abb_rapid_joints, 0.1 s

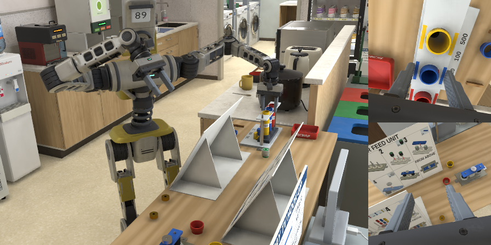R joints 109 35 -73 100 -99 81 42, 516 -68 428, 62 31 -72, 44 -90 0, 53. L joints 70 120 -81 108 -83 79 -61, 203 564 153, 0 0 -100, -77 -64 0, 49. Torso joints 466. Base. Camera 1678 -484 804, -86 36 -37, 40 92 -4
T_ROB_R: MoveAbsJ [108.6,34.6,-72.9,100.2,-98.7,81.1,42.1], vmax, fine, tool0;
T_ROB_R: g_MoveTo 52.8;
T_ROB_L: MoveAbsJ [69.8,119.5,-81.2,108.5,-83.3,78.5,-61.0], vmax, fine, tool0;
T_ROB_L: g_MoveTo 48.9;
Set_torso [466.0];
Set_base [0.0,0.0,0.0];

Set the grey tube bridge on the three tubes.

T_ROB_L: MoveAbsJ [69.8,119.6,-81.2,108.6,-83.3,78.5,-60.9], vmax, fine, tool0;
T_ROB_L: g_MoveTo 60.9;
Set_base [-0.1,-0.1,0.0];
